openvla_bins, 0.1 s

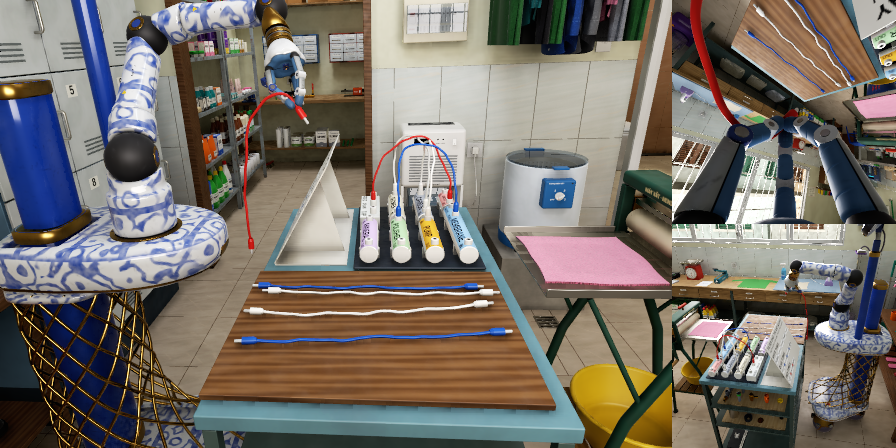R -89 -264 989, 24 93 -29, 97 -20 15, 0, tips 0 -7 147, 5 4 147, -8 7 148. Base. Camera 1345, -4 -93 -37

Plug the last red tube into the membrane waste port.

128 120 151 125 123 129 0 128 128 128 128 128 128 128 128 128 128 128 128
